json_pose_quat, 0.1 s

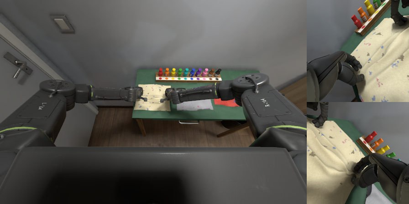R 515 -100 813, 1 0 -100, 99 12 1, 20, tips 12 24 104, 20 58 105, 5 56 105, -8 34 55, -18 33 50. L 525 93 813, 1 0 -100, -99 16 -1, 16, tips 13 -27 104, 20 -56 106, 6 -56 105, -8 -34 55, -18 -33 50. Base. Head 0 62. Camera 117 0 1494, 47 0 -88, 0 -100 0
{"right": {"position": [0.515, -0.100, 0.813], "rotation": [0.004, 0.664, 0.747, 0.003], "gripper": 0.020, "thumb": [0.012, 0.024, 0.104], "index": [0.020, 0.058, 0.105], "middle": [0.005, 0.056, 0.105], "ring": [-0.008, 0.034, 0.055], "little": [-0.018, 0.033, 0.050]}, "left": {"position": [0.525, 0.093, 0.813], "rotation": [0.002, -0.646, 0.763, -0.004], "gripper": 0.016, "thumb": [0.013, -0.027, 0.104], "index": [0.020, -0.056, 0.106], "middle": [0.006, -0.056, 0.105], "ring": [-0.008, -0.034, 0.055], "little": [-0.018, -0.033, 0.050]}, "base": [0.000, 0.000, 0.000], "head": [0.002, 1.082]}

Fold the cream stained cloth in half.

{"right": {"position": [0.515, -0.101, 0.810], "rotation": [0.003, 0.664, 0.748, 0.002], "gripper": 0.000, "thumb": [0.014, 0.043, 0.098], "index": [0.019, 0.048, 0.102], "middle": [0.004, 0.048, 0.102], "ring": [-0.008, 0.034, 0.053], "little": [-0.018, 0.033, 0.048]}, "left": {"position": [0.524, 0.093, 0.811], "rotation": [0.002, -0.646, 0.763, -0.003], "gripper": 0.001, "thumb": [0.014, -0.037, 0.101], "index": [0.019, -0.050, 0.104], "middle": [0.005, -0.051, 0.103], "ring": [-0.008, -0.034, 0.053], "little": [-0.017, -0.033, 0.048]}, "head": [0.001, 1.082]}
